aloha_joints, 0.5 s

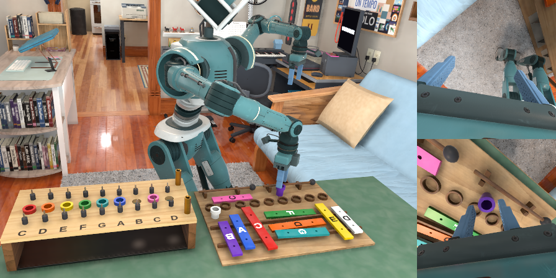R joints 94 35 -116 100 -91 66 62, 452 -155 66, 0 0 -100, -5 100 0, 42. L joints 29 113 -16 128 115 -89 29, 283 387 294, 0 0 -100, 0 -100 0, 110. Torso joints 394. Base. Camera 755 -1245 704, -44 80 -41, 86 51 6
[0.505, 1.966, -0.276, 2.237, 2.000, -1.555, 0.509, 1.00, 1.638, 0.610, -2.029, 1.740, -1.591, 1.148, 1.075, 0.38, 0.394, 0.000, 0.000, 0.000]

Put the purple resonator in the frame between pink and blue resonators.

[0.504, 1.966, -0.276, 2.236, 2.000, -1.555, 0.509, 1.00, 1.606, 0.600, -2.038, 1.719, -1.615, 1.123, 1.072, 0.38, 0.394, 0.000, 0.000, 0.000]
